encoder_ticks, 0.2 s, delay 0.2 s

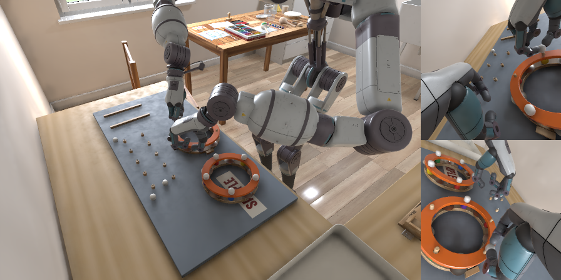R joints 103 50 -110 116 44 -36 43, 623 -86 836, 2 1 -100, 71 71 2, 4, tips 24 40 133, 27 72 136, 8 56 78. L joints 56 39 -44 106 51 -64 1, 692 101 844, 2 -2 -100, -71 70 -3, 11, tips 24 -36 133, 26 -80 135, 9 -54 90. Torso joints 488. Base. Camera 989 676 1428, -43 -63 -64, -82 57 -1
3215,2617,793,3365,2554,1637,2532,4,24,40,133,27,72,136,8,56,78,2685,2491,1546,3256,2628,1318,2057,11,24,-36,133,26,-80,135,9,-54,90,488,0,0,2048

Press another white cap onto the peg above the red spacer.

3218,2617,789,3364,2555,1641,2533,0,25,54,127,29,59,129,9,56,78,2766,2449,1553,3072,2709,1338,1922,13,24,-35,133,26,-82,135,9,-54,92,487,0,0,2048
